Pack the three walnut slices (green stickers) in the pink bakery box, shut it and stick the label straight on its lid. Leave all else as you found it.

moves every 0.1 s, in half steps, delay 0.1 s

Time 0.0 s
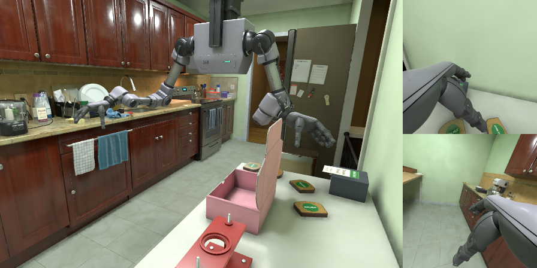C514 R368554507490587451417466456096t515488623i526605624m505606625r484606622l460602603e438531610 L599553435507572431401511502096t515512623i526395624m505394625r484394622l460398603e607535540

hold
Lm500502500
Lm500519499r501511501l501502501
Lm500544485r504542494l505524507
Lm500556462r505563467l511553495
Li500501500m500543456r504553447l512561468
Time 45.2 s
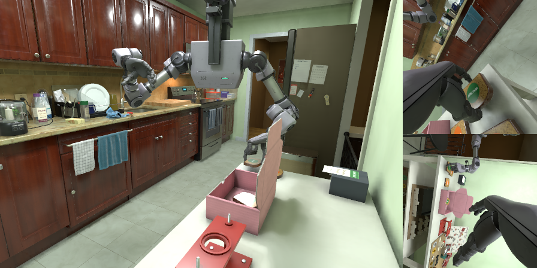C514 R435506481505553415600500506096t515488623i526605624m505606625r484606622l460602603e401529580 L560587484482594471591505459043t515493624i524415626m505456565r488459557l473461552e622548556

L464434401500470500500
L462446394500462500500
L459458385500454500500
L456474386499446499500
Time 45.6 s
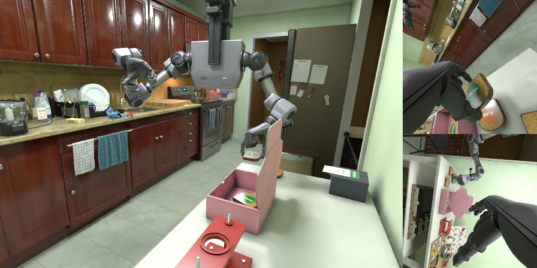C514 R435506481505553415600500506096t515488623i526605624m505606625r484606622l460602603e401529580 L552574461489594468598505483043t515493624i524415626m505455564r488458556l472460551e602555540

L456486383499440499500
L456496380499436499500
L456500380499434499500
L456500380499434499500
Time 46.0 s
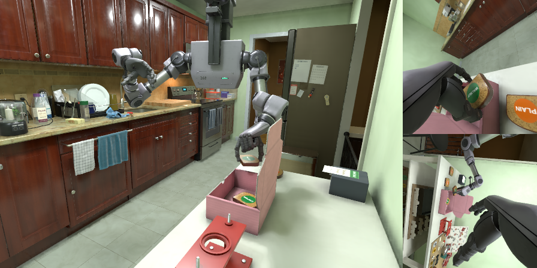C514 R435506481505553415600500506096t515488623i526605624m505606625r484606622l460602603e401529580 L544571439502594467597505522043t515493624i524415626m505455564r488458556l472460551e579557530

L459500391497440497500
L469502413497454497500
L478502441497468497500
L492502471497482497500
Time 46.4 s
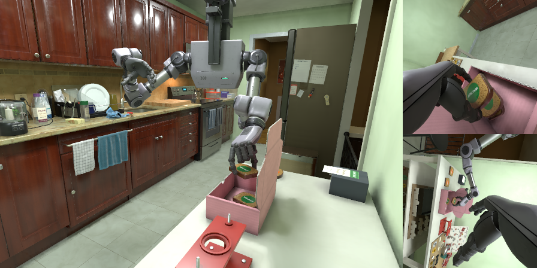C514 R435506481505553415600500506096t515488623i526605624m505606625r484606622l460602603e401529580 L535571414517595472577505563043t515493624i524415626m505455564r488458556l472460551e555547516

hold
L501504501
hold
hold
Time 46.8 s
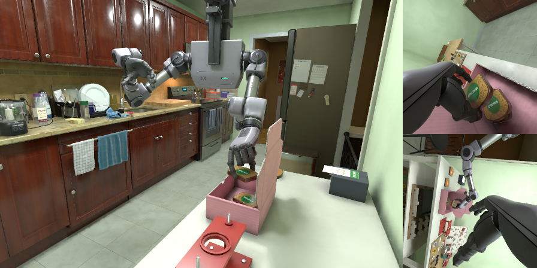C514 R435506481505553415600500506096t515488623i526605624m505606625r484606622l460602603e401529580 L535571412519594472574505567043t515493624i524415626m505455564r488458556l472460551e554547516

hold
L510524495
L519548491
L522568491
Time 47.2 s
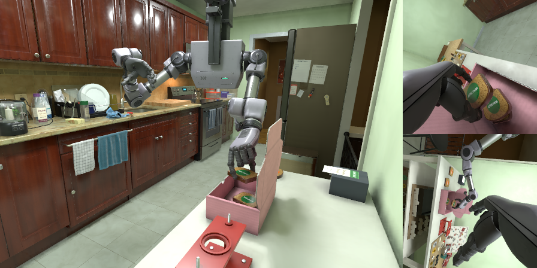C514 R435506481505553415600500506096t515488623i526605624m505606625r484606622l460602603e401529580 L535573411520594472574505567043t515493624i524415626m505455564r488458556l472460551e555547516

L521574492
L513562495
L504538498
L500518500
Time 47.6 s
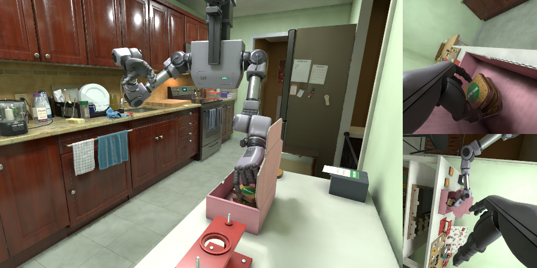C514 R435506481505553415600500506096t515488623i526605624m505606625r484606622l460602603e401529580 L540587409520594472574504567043t515493624i524415626m505455564r488458556l472460551e559548516

hold
L500500500
hold
hold
hold
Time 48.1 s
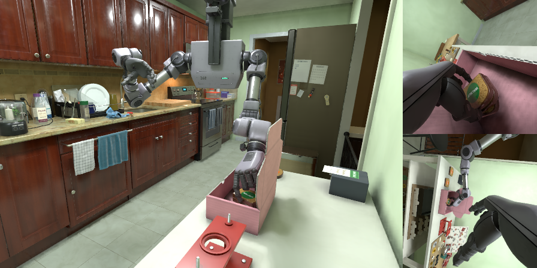C514 R435506481505553415600500506096t515488623i526605624m505606625r484606622l460602603e401529580 L540590409520594472574505567043t515493624i524415626m505455564r488458556l472460551e560549517

hold
hold
L499498501
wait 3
L500502497t501495500i500504500
L499504499t501500500i500501500
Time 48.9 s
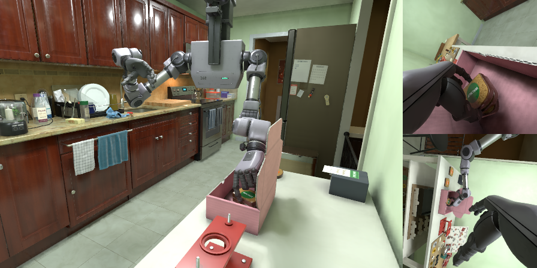C514 R435506481505553415600500506096t515488623i526605624m505606625r484606622l460602603e401529580 L539590409520594472574505567043t515493624i524415626m505455564r488458556l472460551e559549517

L500502500t500501500i500499500
hold
Lt499501500i500499500
Lt500501500i500499500
Lt500505500i501495500m500500501r500500501
Lt500509500i501490500m500501505r500501505l500501504
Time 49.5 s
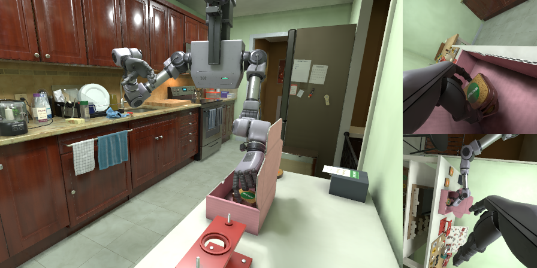C514 R435506481505553415600500506096t515488623i526605624m505606625r484606622l460602603e401529580 L539590409520594472574505567047t515496624i524412626m505455564r488458556l472460551e559549517

Lt500511500i501489500m500501507
Lt500511500i501489500m500501507r500501505l500501505
Lt501508499i501492499m500500506r500501505l500501504
Lr500501505l500501504
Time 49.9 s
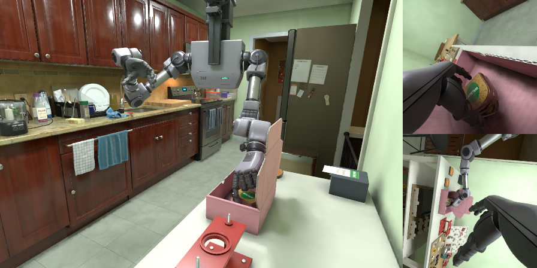C514 R435506481505553415600500506096t515488623i526605624m505606625r484606622l460602603e401529580 L539590409520594472574505567066t514508624i526399625m505457571r489459561l473462556e559549517

Rm500495500r500499500
Rm500471496r502482501l501495503 Lt500501500m500500501
Rm500446477r504452490l507468506 Lr500500501
Ri500499500m500446460r505437461l512441488
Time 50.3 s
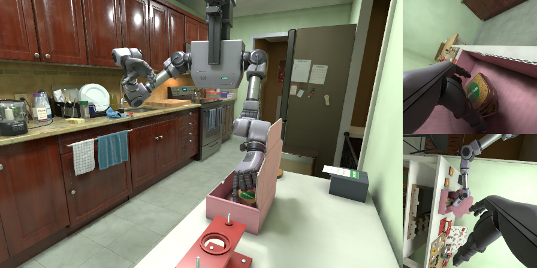C514 R435506481505553415600500506096t515488623i526605624m505598625r484602622l460601604e401529580 L539590409520594472574505567071t515512623i526395625m505456574r489460565l473462559e559549517

Rm500467454r503454449l511443462
Rm500488470l506468451
Rm500499488r500498479l501492467
Rm500499496r500500492l500500489
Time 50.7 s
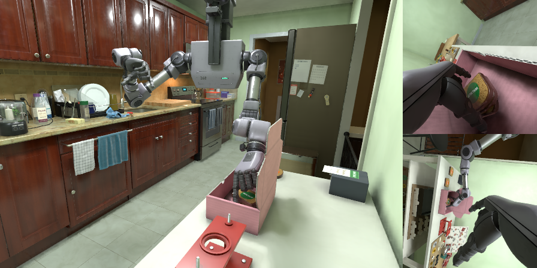C514 R435506481505553415600500506072t515488623i526604625m505544578r489540575l473537573e401529580 L539590409520594472574505567071t515512623i526395625m505457574r489460566l473462559e559549517

Rt500501500i499495501r500500495l500500497 L500498500t500497501i500504501
Rt500504501i499491501 L500486500t500494501i499507501
Rt500508501 L500470500t500491502i499510501
Rt500509501i499494500 L492446503t500494501i500505500
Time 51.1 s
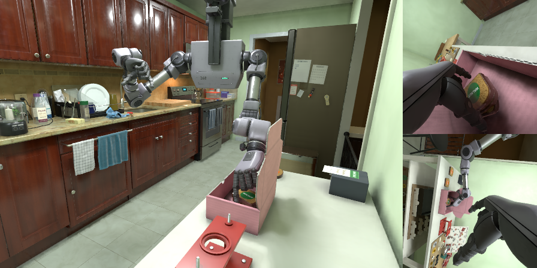C514 R435506481505553415600500506065t515490624i525598626m505543574r489540566l473537560e401529580 L539588409520594472574505567064t515508624i525401626m505457574r489460566l473462559e559548517

Ri500495500 L485422510500502500500t500495500i500504500
Rt500506500 L482406525493514499500t500496500i500503500
Rt500508501i499491501r500500499l500501499 L486396539486526498500
Rt500501500i500499500 L498400552479540497500t500499500i500501500
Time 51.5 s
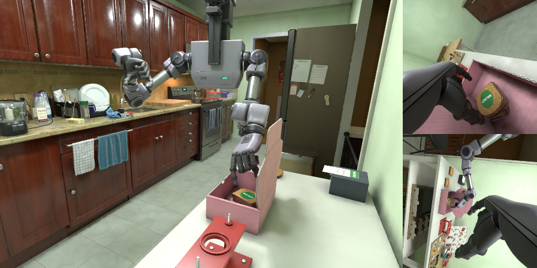C514 R435506481505553415600500506053t515500624i525592626m505543574r489540566l473537560e401529580 L536570413518593466579507561054t515501625i525407626m505457574r489460566l473462559e557549519

Rt499500500i500501500 L508404559473552497500t500495500i500505500m500500499r500500499l500500499
Rt500498500 L514404562470558497500t500498500i500501500m500500501r500500501l500500501
Rr500500501 L515400563470560497500t500497500i500502500m500500499r500500499l500500501
L515404560470558497500t499501500i500498500m500500501r500500501l500500501
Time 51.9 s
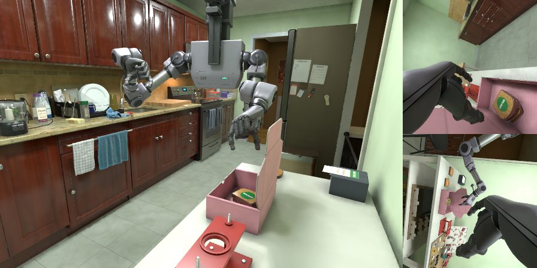C514 R435506481505553415600500506052t515501625i525591626m505543574r489540565l473538559e401529580 L537547425503582443596514524050t515498625i524410626m505457574r489460566l473462559e570553522

L515404560469558498500
L516400562467562497500
L516402559469560495500
L513404556470560497500
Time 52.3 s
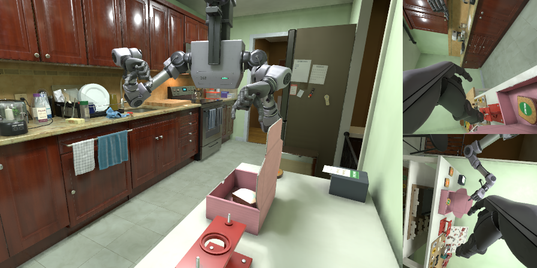C514 R435506481505553415600500506052t515501625i525591626m505543574r489540566l473538559e401529580 L539525438477567429597511478051t515499625i525409626m505457575r489460567l473462560e599547518

L513412553474556498500
L511430541479542499500r500500499
L508454527486528501500
L502476515493518502500
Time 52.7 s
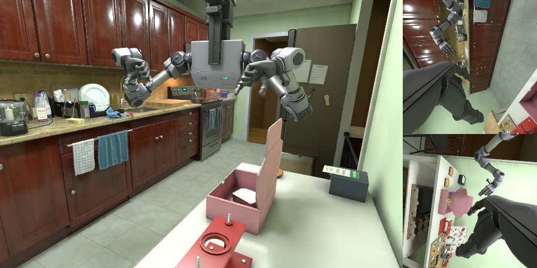C514 R435506481505553415600500506052t515501625i525591626m505543574r489540566l473538559e401529580 L541508448453555430584501445051t515499625i525409626m505457575r489460566l473462560e623530514

L502492504
hold
hold
hold
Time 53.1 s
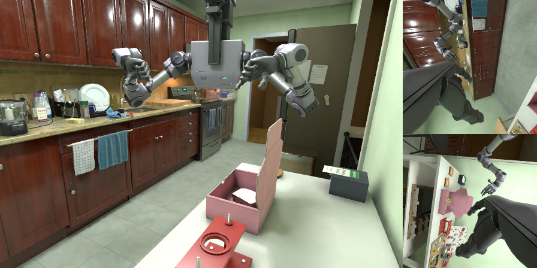C514 R435506481505553415600500506052t515501625i525591626m505543574r489540566l473538559e401529580 L541506450449553432580500440052t515499625i525409626m505457575r489460566l473462560e625528514

hold
L501500499
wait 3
B500499501
B502495506
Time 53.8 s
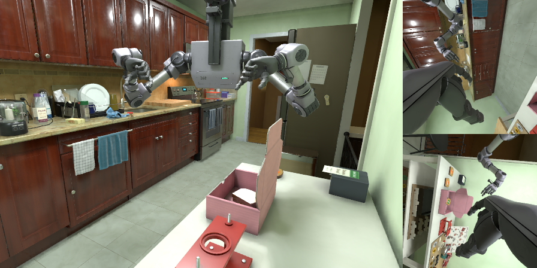C514 R435506481505553415600500506052t515501625i525591626m505543574r489540566l473538559e401529580 L541506449449553432580500440052t515499625i525409626m505457575r489460566l473462560e625528514

B504489514
B507482522
B509476528
B511470535
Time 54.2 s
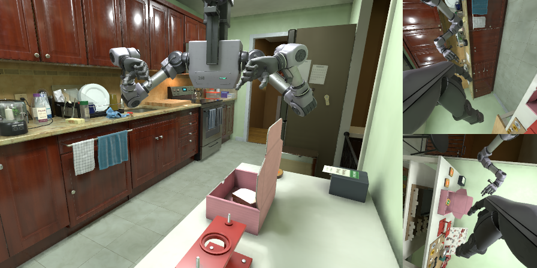C514 R435506476509553416599500511052t515501625i525591626m505543574r489540566l473538559e394529571 L542506450453553430583500445052t515499625i525409626m505457575r489460566l473462560e621528520

B513466542
B516461549
B518455555
B520451560
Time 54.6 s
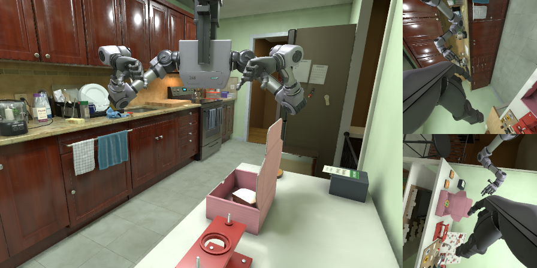C514 R434506465519553417597500522052t515501625i525591626m505543574r489540566l473538559e383529557 L544506452461553425589500455052t515499625i525409626m505457575r489460566l473462560e615528529

B521448564
B523444570
B525441573
B527438577
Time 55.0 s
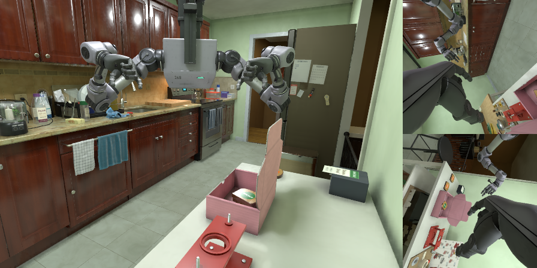C514 R435506446535553423591500541052t515501625i525591626m505543574r489540566l473538559e368529527 L545506455476553418596501473052t515499625i525409626m505457575r489460566l473462560e600528544

B527437577
L501500499 B527436579
B529434583
B528435581
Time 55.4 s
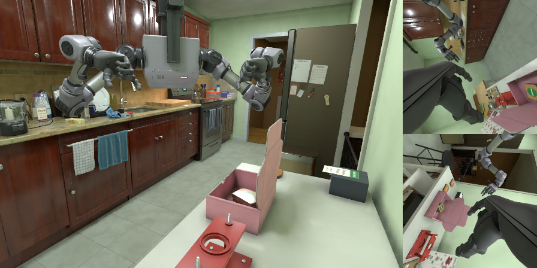C514 R442506421554553435577500564052t515501625i525591626m505543574r489540566l473538559e355529475 L546506459499553415600501500052t515499625i525409626m505457575r489460566l473462560e572528561

B528434582
B528435582
B528437579
B527438577
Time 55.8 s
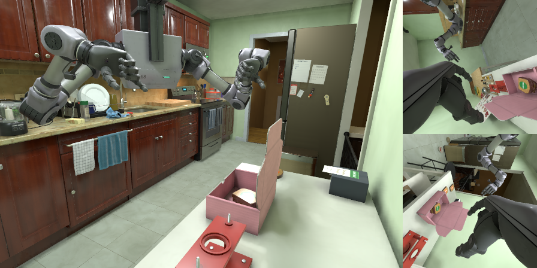C514 R455506401569553451558500581052t515501625i525591626m505543574r489540566l473538559e358529431 L546506463521553418597501525052t515499625i525409626m505457575r489460566l473462560e546528569

B524442572
B524443570
B522447565
B520452560
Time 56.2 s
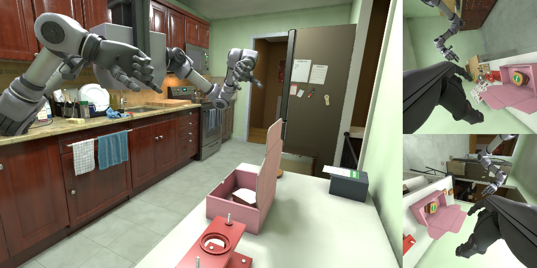C514 R470506385578553467539500592052t515501625i525591626m505543574r489540566l473538559e368529394 L546506466538553424589501546052t515499625i525409626m505457575r489460566l473462560e522528570

B517457554
B516460549
B514465543
B511471536
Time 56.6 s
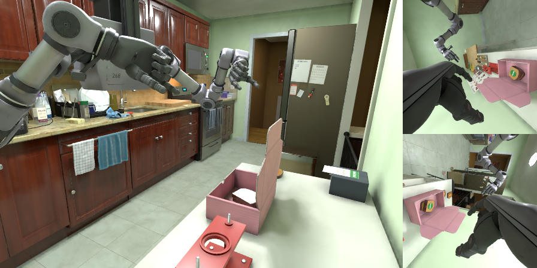C514 R484506377582553480523500597052t515501625i525591626m505543574r489540566l473538559e381529370 L545506469550553432580501560052t515499625i525409626m505457575r489460566l473462560e506528567

B509476529
B507481522
B504488515
B502494508
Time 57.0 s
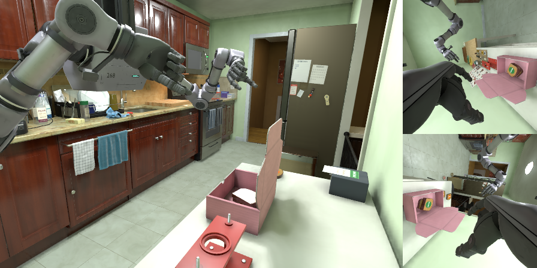C514 R491506373584553487516500599052t515501625i525591626m505543574r489540566l473538559e387529361 L544506470555553436575501566052t515499625i525409626m505457575r489460566l473462560e499528565

hold
hold
hold
hold
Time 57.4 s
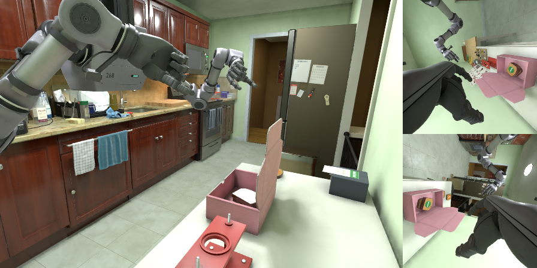C514 R492506373584553488514500599052t515501625i525591626m505543574r489540566l473538559e388529359 L544506470556553437575500567052t515499625i525409626m505457575r489460566l473462560e498528565

hold
R524508501498502490500 L512508478494498495500
R554518501496502480500 L528518452485498486500
R585528503495504470500 L544528426479496478500
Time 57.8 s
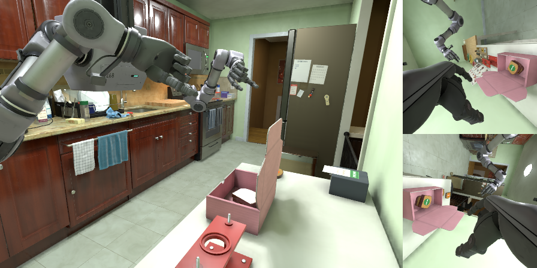C514 R498508373587547487515500599052t515501625i525591626m505543574r489540566l473538559e394536365 L547507465559547434574501567052t515499625i525409626m505457575r489460566l473462560e496535556

R608536505492506462500 L557536406474494473500
R620542506491508456500 L561542393469494469500
R623542505491508456500 L563542392468494467500
R622542504491508456500 L563542392469494469500
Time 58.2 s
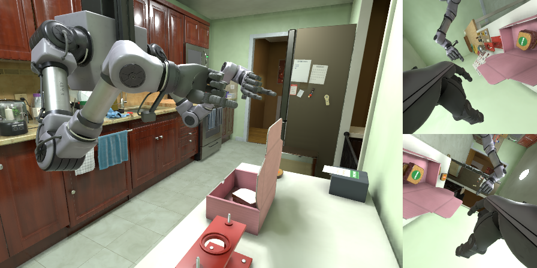C514 R523515374597518481519500598052t515501625i525591626m505543574r489540566l473538559e415549390 L561515443569518429572500570052t515499625i525409626m505457575r489460566l473462560e487549524

R616540504491506459500 L561540396471494470500
R588530503493506469500 L547530423478494477500
R561522502495504479500 L532522448484494485500
R531510502497502489500 L516512474491496492500
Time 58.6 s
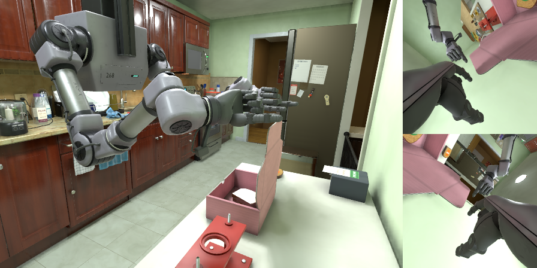C514 R543521374597493477523500597052t515501625i525591626m505543574r489540566l473538559e426549400 L571521425572493431569500572052t515499625i525409626m505457575r489460566l473462560e485549508

R510504498498502496500
hold
hold
hold
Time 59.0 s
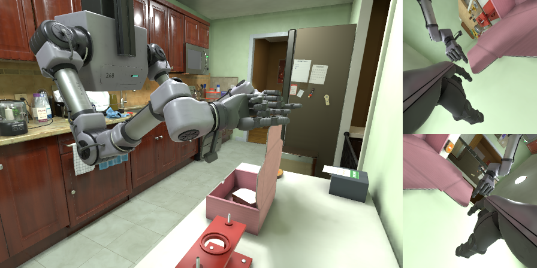C514 R545521374597491477524500597052t515501625i525591626m505543574r489540566l473538559e427549401 L572521424573491432568500573052t515499625i525409626m505457575r489460566l473462560e484549508

hold
R500512500 L501512501500502500500
R499524501 L500524503
R489524506 L492524506
R479518511 L481518509
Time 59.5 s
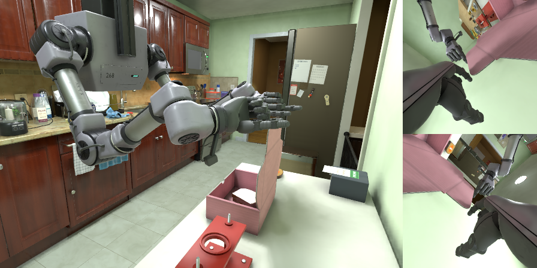C514 R544525375597491477524500597052t515501625i525591626m505543574r489540566l473538559e425550402 L572524425572491431569500572052t515499625i525409626m505457575r489460566l473462560e484549509

R474512514 L474512514
R472512515 L472512515
R469516515i500501500 L471516517
R469518515 L471518517
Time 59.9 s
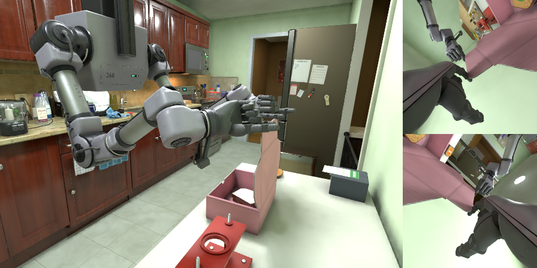C514 R539526377597491476524499597051t515501625i524591626m505543574r489540566l473538559e420553404 L566526427572491431569501572051t515499625i524409626m505457575r489460566l473462560e479553512

R469522515 L471520517
R471524514 L471524517i500498499
R471528514i500502500 L472528515
R474528514 L475528515
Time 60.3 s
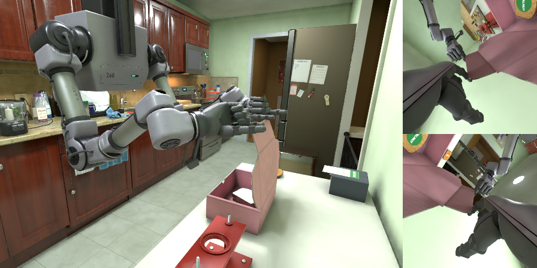C514 R534528380597491477523498597052t515501625i525591626m505543574r489540566l473538559e415556406 L561528430572491431569502572051t515499625i524409626m505457575r489460566l473462560e474555515

R476524514 L476522514
R478522512i500500499 L478522512i500498500
R479524511 L479524511
R481526509 L479526511
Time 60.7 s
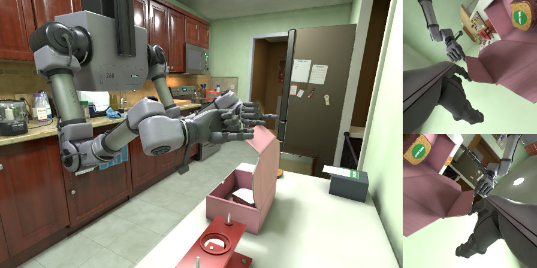C514 R528533383597491477523499597052t515501625i525592626m505543574r489540566l473538559e409558409 L556533433572491431569501572052t515499625i525408625m505457575r489460566l473462560e469558519

R482528508i500501500 L483528509
R485530508 L485530508
R488530508 L489530506503500500500
R489530506502500504500 L490530505503500503500
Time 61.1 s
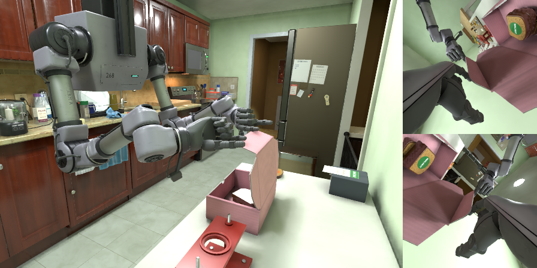C514 R524539386597491477524500597052t515501625i525592625m505543574r489540566l473538559e403560411 L551539436572492431569500572052t515499625i525408625m505457575r489460566l473462560e464560522

R494530503503500511500 L494530503507500507500
R500528500503500517500 L500528500513500512500
R508524497504500520500 L507524496515500514500
R511518491504500520500 L513518495513498512500i500500501
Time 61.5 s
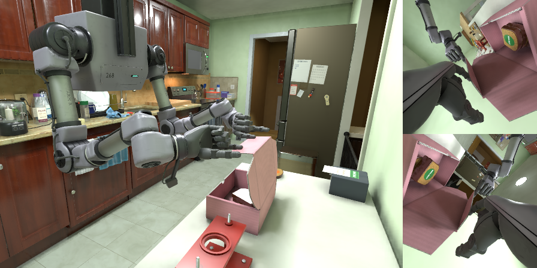C514 R523546386597501477523500597052t515501625i525592625m505543574r489540566l473538559e404560413 L551546436572501431569500572052t515499625i525407625m505457575r489460566l473462560e463560521

R502500486500502503500 L513498504503498503500
R489482476495502487500i500499501 L513480521491500492500
R473482459497500489500i500498501 L522482547491500489500i500502500
R464488436497500494500 L535490565i500502500
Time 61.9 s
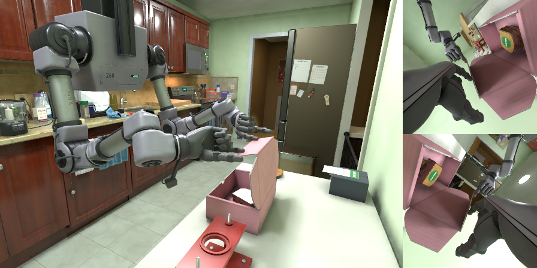C514 R523545382597501476524500597053t515501625i525594626m505543574r489540566l473538559e401559406 L554545439572501431569501572052t515499625i525407626m505457575r489460566l473462560e467559528

R465494423496504502500i500497500 L545494569504496498500i500502499
R472498419496508507500 L550496566510492501500
R483500419494516519500 L559498557519484504500
R494502421490520526500i500501500 L564502546526480508500i500499500
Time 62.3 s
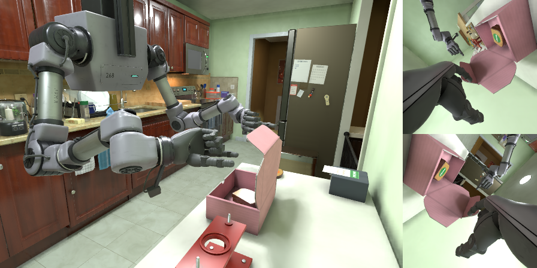C514 R516544365596504472528503596052t515501625i524591626m505543574r489540566l473538559e393554391 L564544454575504434566496575051t515499625i525409625m505457575r489460566l473462560e476554541

R499500434491520524500 L556504536524480506500
R500500448495518520500 L543502527520482505500
R500502473498510511500 L522502515511490502500
R500502492 L506500505504496501500
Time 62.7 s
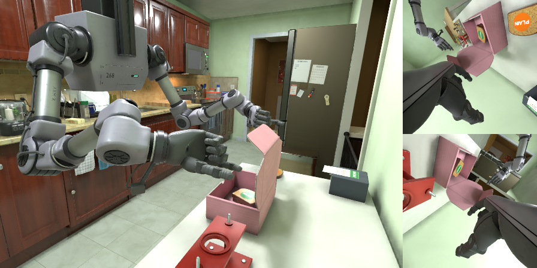C514 R515545351590518459539514591052t515501625i525592626m505543574r489540566l473538559e397553388 L575545461583517446556486582052t515499625i525408625m505457575r489460566l473462560e480552540

hold
hold
hold
L501500499
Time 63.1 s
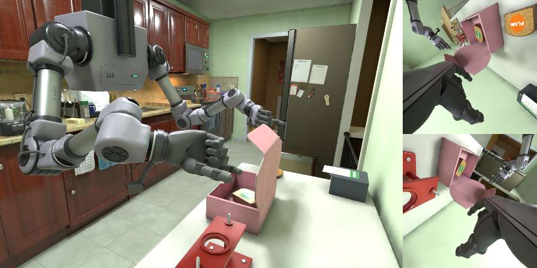C514 R515545351589518459539514591052t515501625i525592626m505543574r489540566l473538559e397553388 L576545462583518447555486582052t515499625i525408625m505457575r489460566l473462560e480552539

R501500501
L500500500
hold
hold
R522506494 L516506485
